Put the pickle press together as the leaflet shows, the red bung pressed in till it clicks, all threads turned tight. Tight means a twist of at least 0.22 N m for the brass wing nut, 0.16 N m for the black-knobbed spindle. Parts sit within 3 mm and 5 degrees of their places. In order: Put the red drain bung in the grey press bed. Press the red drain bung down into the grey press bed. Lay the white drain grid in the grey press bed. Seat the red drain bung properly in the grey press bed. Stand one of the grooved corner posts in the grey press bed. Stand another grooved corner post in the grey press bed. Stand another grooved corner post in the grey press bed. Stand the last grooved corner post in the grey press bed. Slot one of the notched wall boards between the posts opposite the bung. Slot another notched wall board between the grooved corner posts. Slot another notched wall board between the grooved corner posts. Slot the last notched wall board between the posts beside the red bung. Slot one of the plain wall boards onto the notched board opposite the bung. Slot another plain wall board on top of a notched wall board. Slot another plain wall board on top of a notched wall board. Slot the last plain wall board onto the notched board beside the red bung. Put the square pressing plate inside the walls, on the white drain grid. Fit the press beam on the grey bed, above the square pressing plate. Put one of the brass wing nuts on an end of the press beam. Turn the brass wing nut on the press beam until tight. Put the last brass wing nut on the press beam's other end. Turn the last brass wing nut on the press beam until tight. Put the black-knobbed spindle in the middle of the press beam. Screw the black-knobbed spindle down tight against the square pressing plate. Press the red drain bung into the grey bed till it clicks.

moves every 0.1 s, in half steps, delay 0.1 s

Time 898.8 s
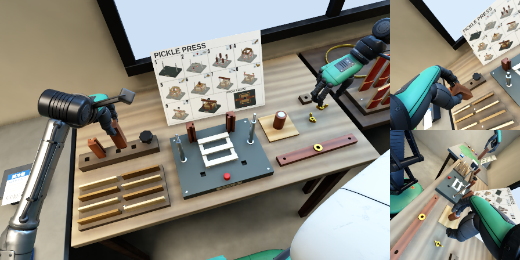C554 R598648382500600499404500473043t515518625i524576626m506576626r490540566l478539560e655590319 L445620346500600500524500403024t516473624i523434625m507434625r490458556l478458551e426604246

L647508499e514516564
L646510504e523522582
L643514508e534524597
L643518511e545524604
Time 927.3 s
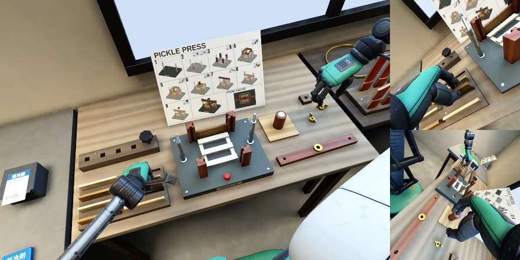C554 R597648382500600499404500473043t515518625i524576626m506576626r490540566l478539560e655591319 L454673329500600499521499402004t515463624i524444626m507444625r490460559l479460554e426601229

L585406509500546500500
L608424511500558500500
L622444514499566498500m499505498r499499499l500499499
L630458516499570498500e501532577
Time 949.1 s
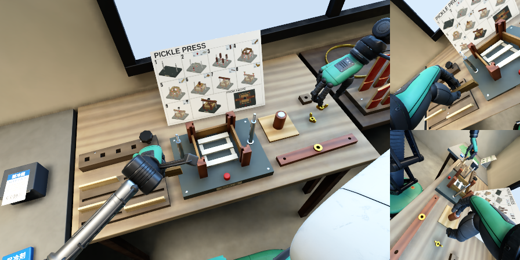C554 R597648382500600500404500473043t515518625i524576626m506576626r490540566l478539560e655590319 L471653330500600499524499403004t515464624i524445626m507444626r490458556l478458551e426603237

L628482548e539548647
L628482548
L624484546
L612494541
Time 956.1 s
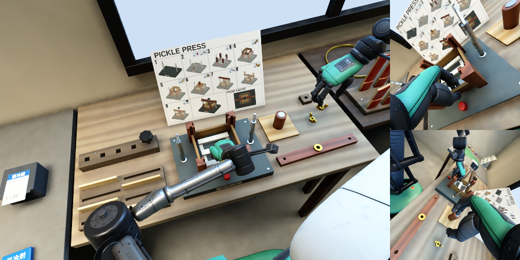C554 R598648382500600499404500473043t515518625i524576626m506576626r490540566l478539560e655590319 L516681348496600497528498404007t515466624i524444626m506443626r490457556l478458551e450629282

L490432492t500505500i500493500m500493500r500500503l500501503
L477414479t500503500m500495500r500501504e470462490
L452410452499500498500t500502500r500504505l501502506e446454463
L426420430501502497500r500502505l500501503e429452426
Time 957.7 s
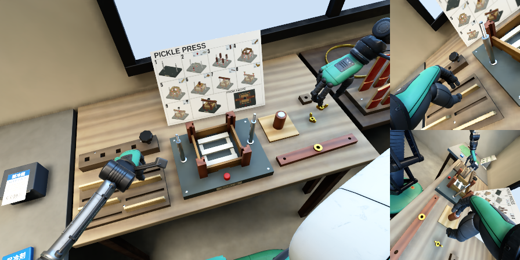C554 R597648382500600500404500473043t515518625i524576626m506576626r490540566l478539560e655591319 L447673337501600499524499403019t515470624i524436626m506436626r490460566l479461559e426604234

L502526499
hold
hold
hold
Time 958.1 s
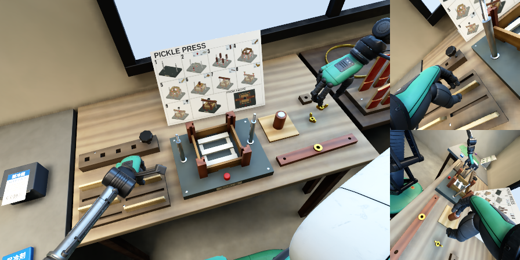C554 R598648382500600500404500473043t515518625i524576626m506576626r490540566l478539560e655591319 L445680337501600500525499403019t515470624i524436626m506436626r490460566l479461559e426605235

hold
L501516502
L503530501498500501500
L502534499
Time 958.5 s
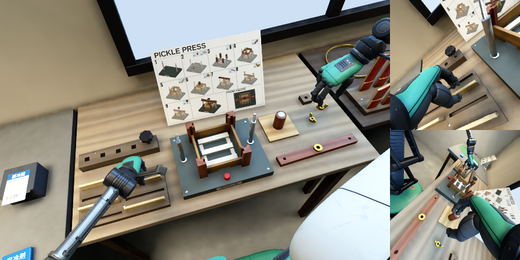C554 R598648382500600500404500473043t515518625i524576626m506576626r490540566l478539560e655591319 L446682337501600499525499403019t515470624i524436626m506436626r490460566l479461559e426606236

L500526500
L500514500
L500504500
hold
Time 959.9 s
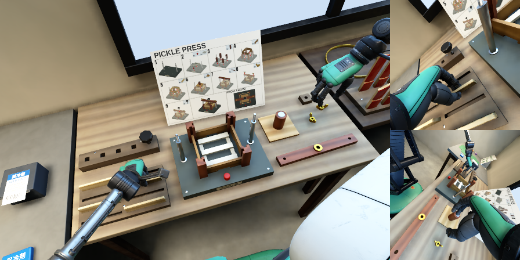C554 R598648382500600499404500473043t515518625i524576626m506576626r490540566l478539560e655591319 L446686337500600499525499403005t515465625i524445626m507444626r490460566l478461559e427608237

L500468500t501488496i498507497m500506497r500500497
L503440505r500500497l501499498
L508414514l501499498
L521398534i499507498r500500497l500500498
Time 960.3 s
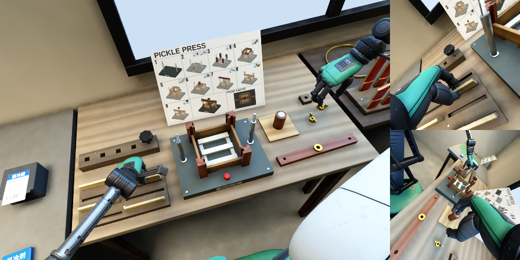C554 R597648382500600499404500473043t515518625i524576626m506576626r490540566l478539560e655591319 L446680338500600499525499403004t515463624i524445626m507445625r490460562l479460556e426606236

L535398561l500500498
L552412585r500499497l500500498e508516589
L565434601
L578450604r500499498l500499498
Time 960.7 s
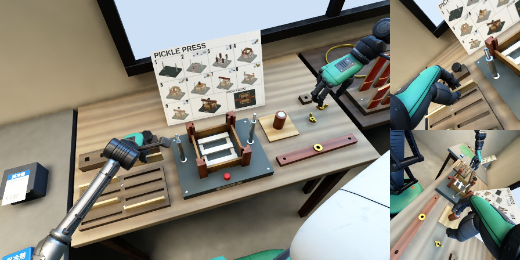C554 R598648382500600500404500473043t515518625i524576626m506576626r490540566l478539560e655591319 L453660349500600499525499403004t515463624i524445626m507445625r490460559l479460553e427607245

L592462596
L608468584r500499498
L618474570
L627480561e564502599
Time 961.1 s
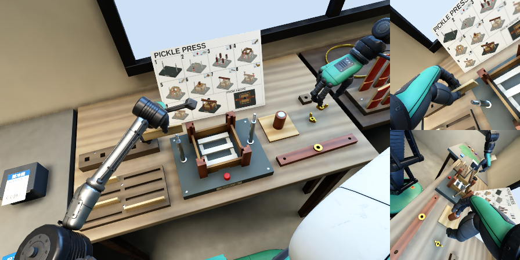C554 R597649382500600499404500473043t515518625i524576626m506576626r490540566l478539560e655590319 L471651369500600498524498403004t515463624i524445626m507445625r490458557l478459551e435612270

L631482553e570496591
L624492546503500501500e573500580
L607504537e568504564
L577522526
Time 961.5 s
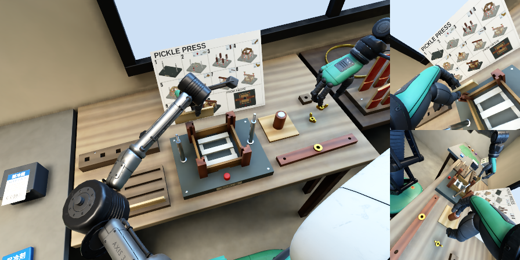C554 R598648382500600500404500473043t515518625i524576626m506576626r490540566l478539560e655590319 L497648380500600499524499403004t515463624i524445626m507445625r490458556l478459551e449612290

L539530514
L511528503
L499516498t503489497r499499500l500499500
hold
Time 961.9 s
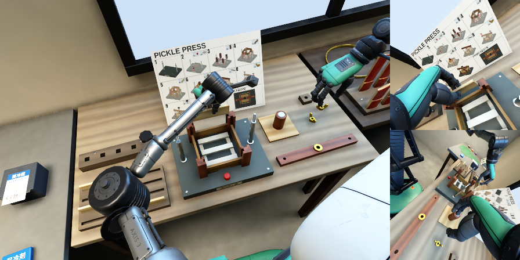C554 R598648382500600499404500473043t515518625i524576626m506576626r490540566l478539560e655591319 L508653384500600499525499403004t515463624i524445626m507445625r490458556l478459551e456614296

hold
hold
hold
hold
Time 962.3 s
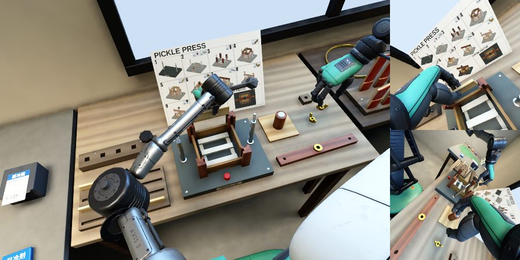C554 R598648382500600499404500473043t515518625i524576626m506576626r490540566l478539560e655591319 L508654384500600499525499403004t516464625i524445626m507445625r490457556l478458551e456615295

L498502504494500499500
L498506508489498497500
L500512507489498497500
L501516502
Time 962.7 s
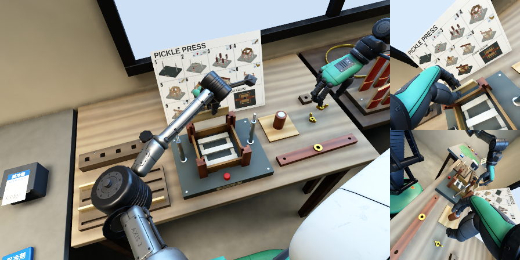C554 R597648382500600500404500473043t515518625i524576626m506576626r490540566l478539560e655591319 L507655384501600494525494403004t516464625i524445626m507445625r490457556l478458551e458614296

L499520498
L499518498
hold
L500504500
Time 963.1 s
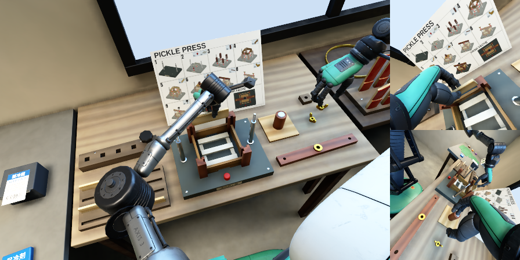C554 R598648382500600500404500473043t515518625i524576626m506576626r490540566l478539560e655591319 L507659384501600493525493404004t516464625i524445626m507445625r490457556l478458551e459616297

hold
L502500499
hold
hold
L500516500
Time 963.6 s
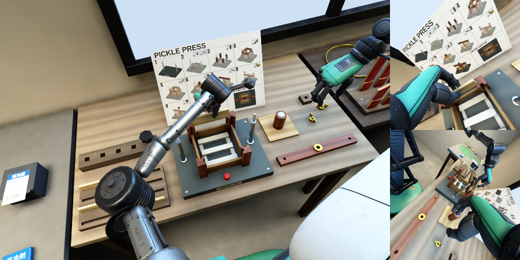C554 R598648382500600499404500473043t515518625i524576626m506576626r490540566l478539560e655591319 L508659384501600493525493404004t516464625i524445626m507445625r490457556l478458551e459616297

L500534500
L499544498
L500538500
L500530500
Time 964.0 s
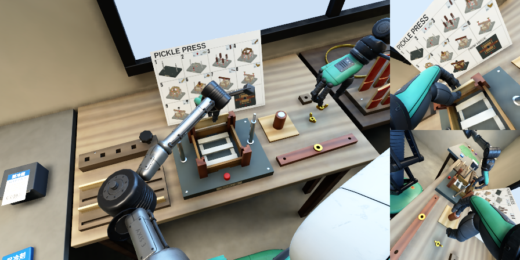C554 R598648382500600499404500473043t515518625i524576626m506576626r490540566l478539560e655591319 L508666384501600493525493404004t516464625i524445626m507445625r490457556l478458551e459618296

L500520500
L499510498
hold
Lm499505498
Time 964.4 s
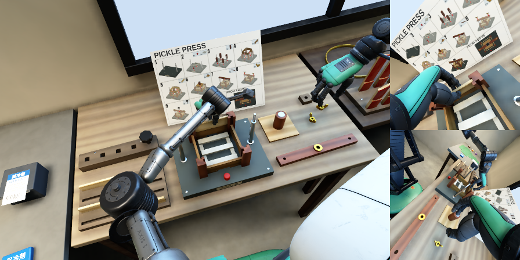C554 R598648382500600500404500473043t515518625i524576626m506576626r490540566l478539560e655591319 L508669384502600493525493404004t516464625i524445626m507445625r490457556l478458551e459620296

L500502500500500500500
hold
hold
Lt501491497i499505498m499504498
L499500498t500497499i500502499m500501499
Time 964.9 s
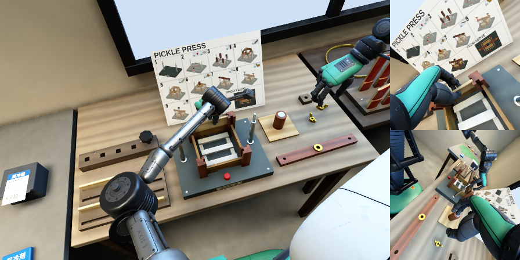C554 R598648382500600500404500473043t515518625i524576626m506576626r490540566l478539560e655591319 L508669385502600494525493403004t516464625i524445626m507445625r490457556l478458551e459620296

L499498498t500501500i500499500m500499500
L500494500t500501500i500499500m500499500
L500480500t500502500i499498500m500498500e498486504
L500464496t500502500i500498500m500498500e492480502
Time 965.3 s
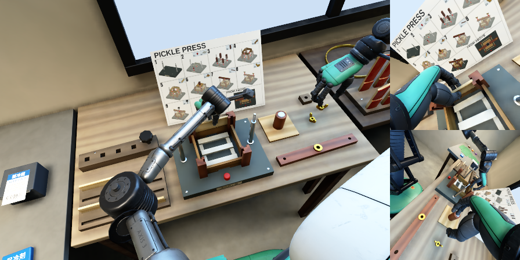C554 R598648382500600499404500473043t515518625i524576626m506576626r490540566l478539560e655591319 L508668384502600493525493404007t515466625i525444626m507443626r490457556l478458551e459620296

L493444476t500505500i500493500m500494500r500501501l500501501e476476491
L484434451i500493500m500494500r500502504l500500503
L469438418r500501503l500501504
L458452390502500499500t500501500r500501507l501502506
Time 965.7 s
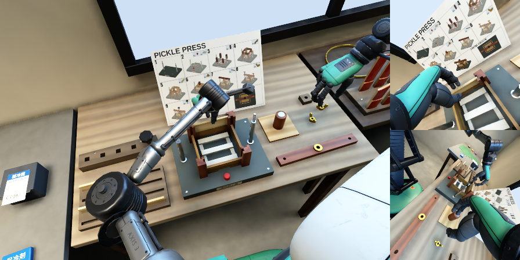C554 R598648383500600499404499473043t515518625i524576626m506576626r490540566l478539560e655591319 L505657378501600494525494403018t515470625i524437626m507437625r490459559l478458553e455616294

L446468374l501502504
L437474375501500502500r500501504l500500502
L428486380r500500502l500500501e426476384
L421494387500502500500e433466368
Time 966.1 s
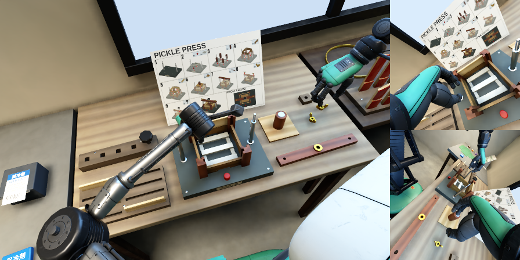C554 R597648382500600499404500473043t515518625i524576626m506576626r490540566l478539560e655591319 L494651353501600496525496403020t515471625i524436626m507436626r490460565l478460558e438614276

L410506396500502500500e442456353
L401518404501502502500l501500501
L395530414
L396540423502500499500l501501501
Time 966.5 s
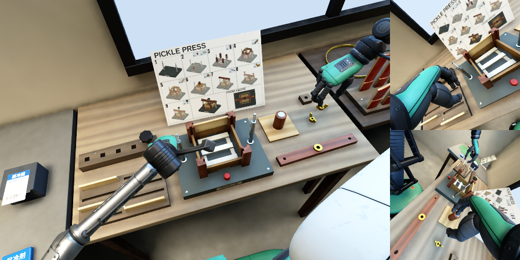C554 R598648382500600499404499473043t515518625i524576626m506576626r490540566l478539560e655591319 L475653333500600498524498403020t515471625i524436626m507436626r490460566l479460559e427606247

L408556435502500499500
L424572446
L448586466501500502500
L470588481
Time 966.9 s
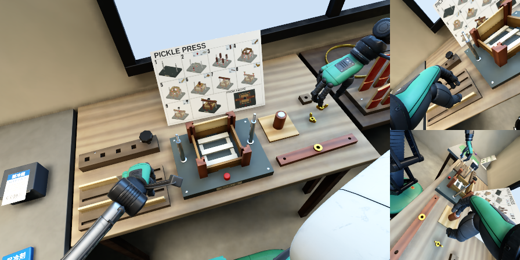C554 R598648382500600500404500473043t515518625i524576626m506576626r490540566l478539560e655591319 L457666320501600499524499403020t515471625i524436626m507436626r490460566l479461560e427595222

L488572491500500500500
L496548498
L500524500
hold
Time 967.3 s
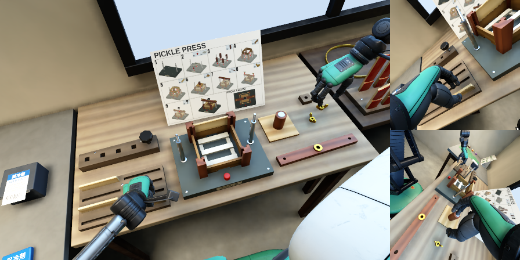C554 R597648382500600499404500473043t515518625i524576626m506576626r490540566l478539560e655591319 L455679319501600499524499403020t515471625i524436626m507436626r490460566l479461560e427597223

hold
hold
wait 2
L500514500
L498530501
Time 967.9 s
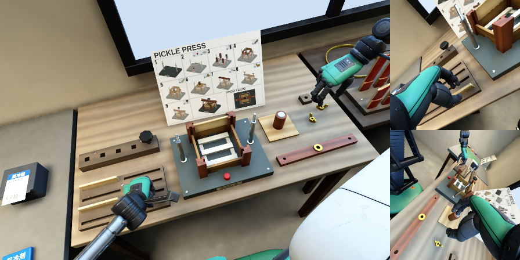C554 R598648382500600500404500473043t515518625i524576626m506576626r490540566l478539560e655591319 L454679319501600499524499403020t515471625i524436626m507436626r490460566l479461560e427597223

L498534501
L499526498
L501514497
hold
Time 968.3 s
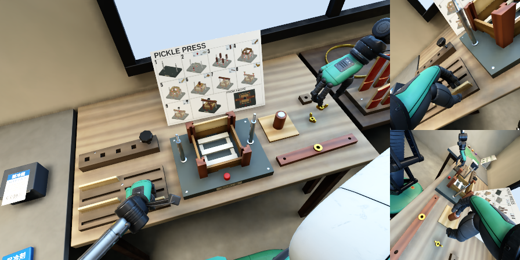C554 R597648382500600499404500473043t515518625i524576626m506576626r490540566l478539560e655591319 L454686319501600499525499403020t515471625i524436626m507436626r490460566l479461560e427599225

L500500500
hold
Lt500496500i499505500m500503500
Lt500494500i499507500m500506500
Lt500494500i500508500
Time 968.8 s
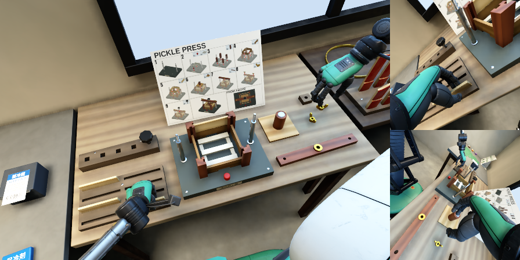C554 R598648382500600500404500473043t515518625i524576626m506576626r490540566l478539560e655591319 L454686319501600499525499403016t515469625i524438626m507438626r490460566l479461560e427599225

Lt500494499i500508499m500506499
Lt500494500i500508499m500506500
Lt500499500i500503499m500505500
Lt500496498i499504498m500501499
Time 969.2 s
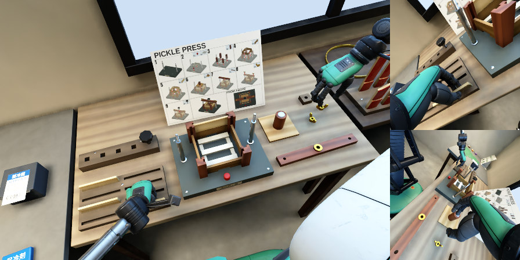C554 R598648382500600500404500473043t515518625i524576626m506576626r490540566l478539560e655591319 L454686319501600499525499403005t515465625i525445627m507444626r490460566l479461560e427599225

Lt501491497i498505498m499502498r500500499l500500498
L500496500t501487496i498507498m499503498r500500497l500500497
L500478500t501489497m499504498l501500497
L500454500r500500497l501499497
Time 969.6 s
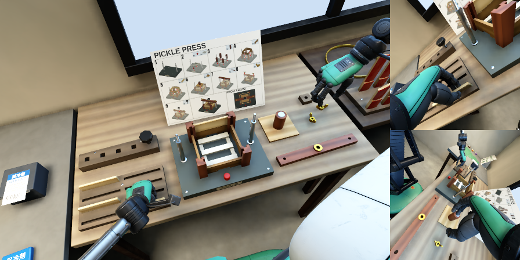C554 R598648382500600499404500473043t515518625i524576626m506576626r490540566l478539560e655591319 L454685319501600499525499403004t515464625i524445626m506444625r490460564l479461557e427599225

L503422501500502500500i498508497r500500497
L504396502i498507497l500500498
L511378507500506500500r500500497l500500498
L519372512500512500500
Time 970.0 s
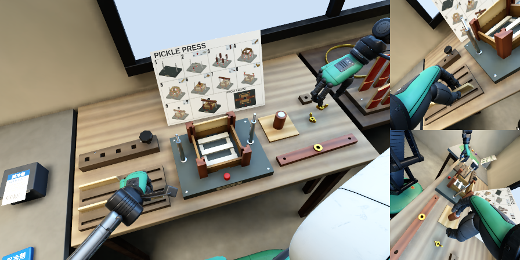C554 R598648382500600499404500473043t515518625i524576626m506576626r490540566l478539560e655591319 L455668319500600499524499403004t515464625i524446626m506444625r490460561l479460554e428594221

L533370520500520500500r500499497l500499498
L548376529500528500500
L572400545499544498500
L594428557499558498500r500499499l500499499
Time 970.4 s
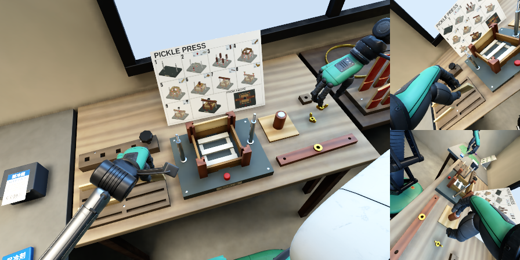C554 R598648382500600500404500473043t515518625i524576626m506576626r490540566l478539560e655591319 L463642324500600500507500400004t514464625i524446626m506444625r490459558l479460552e428592220

L612458567499568498500e490548628
L620480572500572500500
L622498575500574500500i499506498r500499499
L622512573502574499500
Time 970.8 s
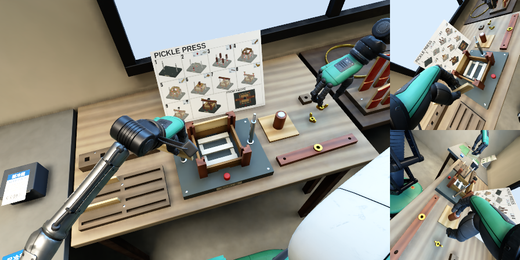C554 R597648382500600500404500473043t515518625i524576626m506576626r490540566l478539560e655591319 L486634337499600499459499409004t514464625i524446626m506444625r490458557l478459551e426602245

L622522573502574499500
L621528571502574499500
L618532570502572499500
L612536567502566499500
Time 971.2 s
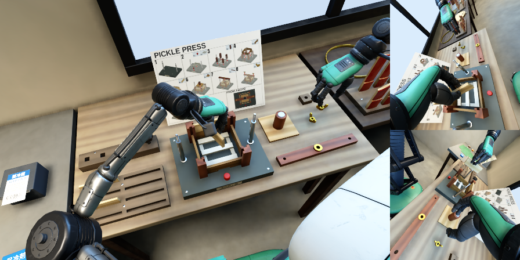C554 R597648382500600500404500473043t515518625i524576626m506576626r490540566l478539560e655591319 L511638352499600499418499443004t515464625i524445626m506444625r490458556l478459551e436611274

L590550555502554499500e583518585
L565560540502540499500
L531560521502520499500
L510550505502508499500
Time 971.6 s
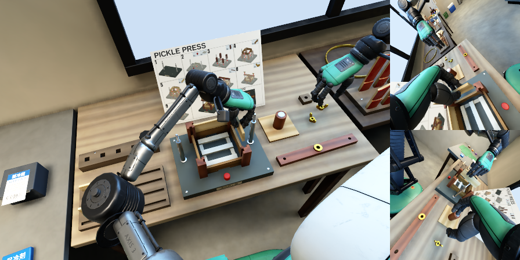C554 R598649383500600500404500473043t515518625i524576626m506576626r490540566l478539560e655591319 L528648363500600499403499475004t515464625i524445626m506444625r490458556l478459551e453615293

L498526501
hold
L500500500500498500500
hold
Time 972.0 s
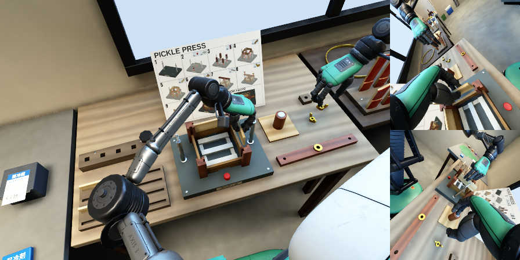C554 R597648382500600500404500473043t515518625i524576626m506576626r490540566l478539560e655591319 L529653363500600500403500477004t515464625i524445626m506444625r490458556l478459551e455618293

hold
hold
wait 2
L502500499500496504500
L504502500501492506500
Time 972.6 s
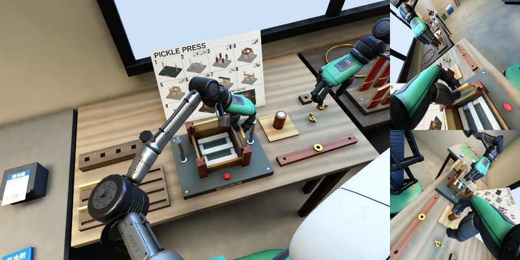C554 R598648382500600499404500473043t515518625i524576626m506576626r490540566l478539560e655591319 L529654363500600499403500476004t515464625i524445626m506444625r490458556l478459551e455618293

L507502500501492506500m500505497r499499499
L507504500500494504500
L504508500500496504500
L500514500
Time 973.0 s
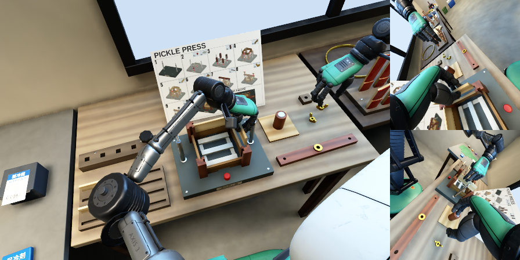C554 R598648382500600500404500473043t515518625i524576626m506576626r490540566l478539560e655591319 L530654363496600500404496471004t515464625i524445626m506444625r490457556l478459551e456617294

L499518498
L499518498
L499512498
hold
